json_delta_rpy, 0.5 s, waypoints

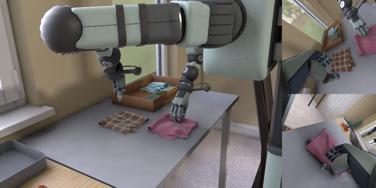R 310 -143 752, 1 8 -100, 0 100 8, 22, tips 13 26 102, 18 59 105, 3 63 104, -11 63 102. L 428 95 912, 5 -8 -100, -54 84 -9, 40, tips 12 -13 104, 18 -66 105, 3 -65 106, -10 -66 102. Base. Camera -142 781 1223, 54 -77 -33, -83 -56 -4

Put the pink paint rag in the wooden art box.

{"right": {"position": {"x": -0.3, "y": 3.1, "z": -2.0}, "rotation": {"roll": 0.7, "pitch": -0.1, "yaw": 0.0}, "grip": 0.39, "thumb": {"thumb_x": -0.6, "thumb_y": -8.1, "thumb_z": 2.6}, "index": {"index_x": 0.0, "index_y": 0.3, "index_z": 1.0}, "middle": {"middle_x": 0.0, "middle_y": -2.8, "middle_z": 1.0}, "ring": {"ring_x": 0.3, "ring_y": -2.3, "ring_z": 0.0}}, "left": {"position": {"x": -0.3, "y": 0.1, "z": 0.2}, "grip": 0.50, "thumb": {"thumb_x": 0.1, "thumb_y": 0.2, "thumb_z": 0.0}, "index": {"index_x": 0.0, "index_y": -0.1, "index_z": 0.0}, "middle": {"middle_x": 0.0, "middle_y": -0.1, "middle_z": 0.0}, "ring": {"ring_x": 0.0, "ring_y": -0.4, "ring_z": 0.0}}, "base": {"forward": 0.1, "left": -0.2, "turn_left": 0.0}}
